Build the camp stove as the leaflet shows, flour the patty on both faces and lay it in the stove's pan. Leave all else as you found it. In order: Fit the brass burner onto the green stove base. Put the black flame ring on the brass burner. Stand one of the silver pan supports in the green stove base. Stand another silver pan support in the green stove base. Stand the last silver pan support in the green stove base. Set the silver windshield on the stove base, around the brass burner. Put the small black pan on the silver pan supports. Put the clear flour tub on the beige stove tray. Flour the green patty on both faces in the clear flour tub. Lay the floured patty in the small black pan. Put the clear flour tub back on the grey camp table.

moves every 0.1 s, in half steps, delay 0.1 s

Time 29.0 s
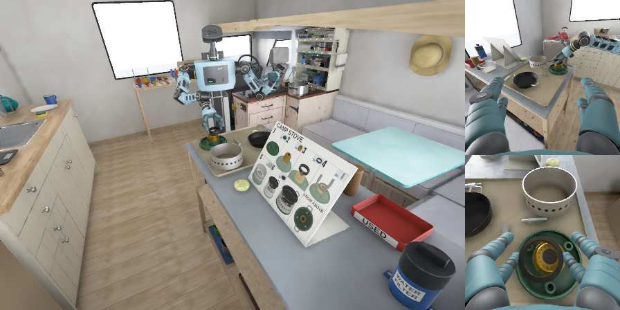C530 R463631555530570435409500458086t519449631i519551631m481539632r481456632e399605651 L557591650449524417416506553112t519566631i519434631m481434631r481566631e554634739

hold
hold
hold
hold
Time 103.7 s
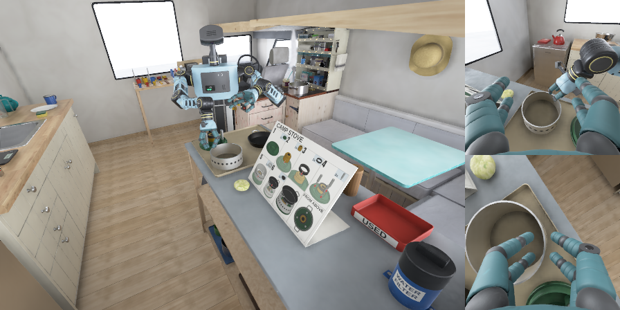C530 R462636508505592461401510511024t519480631i519520632m481520631r481480631e413594590 L502589526434526429427499568099t519557631i519442631m481443631r481558631e569612624

R499548503500500500500e506508504
R497530503e504502500
hold
R497504503
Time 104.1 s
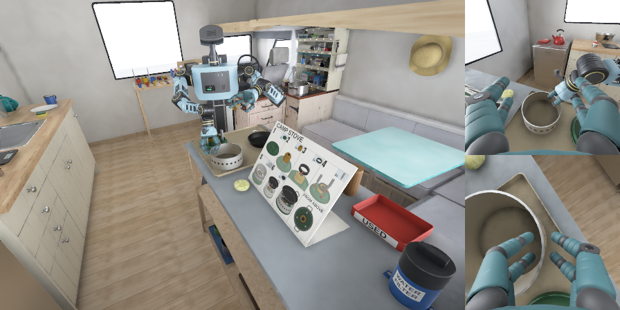C530 R462644508505592461401510511024t519480631i519520632m481520631r481480631e413597591 L502589526434526429427499568099t519557631i519442631m481443631r481558631e569612624

hold
hold
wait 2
Rt500506500i500494500m500494500r500504501
hold
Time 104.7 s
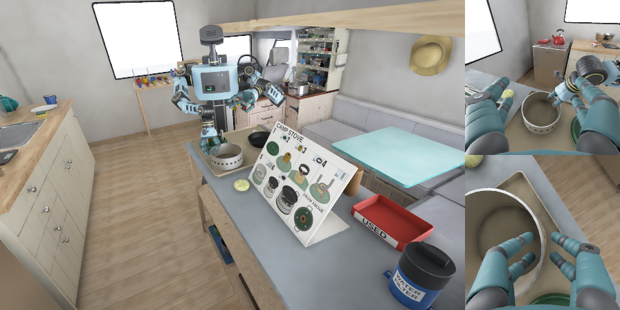C530 R462645508505592461401510511024t519480631i519520632m481520631r481480631e413597591 L502589526434526429427499568099t519557631i519442631m481443631r481558631e569612624

Rt500506500i500494500m500494500r500505500
Rt500506500i500494500m500494500r500506500
Rt500506500i500494500m500494500r500506500
Rt500506500i500494500m500494500r500506500
